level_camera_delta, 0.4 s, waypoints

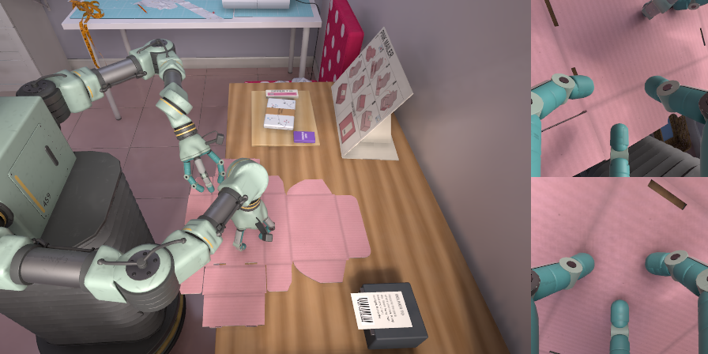R -35 779 480, 0 100 0, -100 0 -3, 50, tips 0 -33 146, 29 17 146, -28 17 146. L -150 727 615, 37 79 -49, 18 -58 -79, 51, tips 0 33 147, 29 -17 147, -29 -17 147. Base. Camera 1586, 1 75 66, 100 -1 0

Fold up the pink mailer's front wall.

R500514500500500500501t500500500i500500501m499500500 L435510440496552470501t500500500i500500500m501500499 B500500500
